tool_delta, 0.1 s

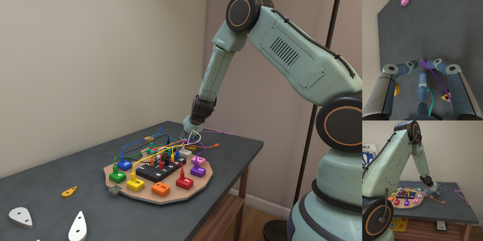R 40 349 960, -19 74 64, 22 67 -71, 22, tips 0 -19 147, 17 9 147, -16 9 146. Base. Camera 1143, 1 27 96, 100 -3 0

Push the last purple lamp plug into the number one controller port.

R501504514500500500501t500500500i501500499m499500500 B500500500
